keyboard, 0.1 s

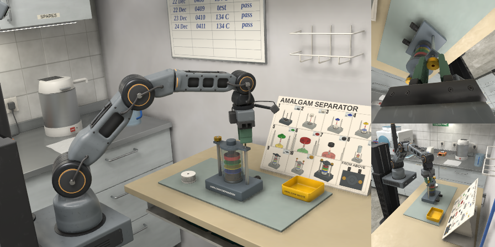R 157 472 1327, 1 100 0, 4 0 -100, 25. Base. Camera 690, -3 29 96, 100 9 0

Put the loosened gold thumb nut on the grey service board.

> d3 r3 s3 e11 x8
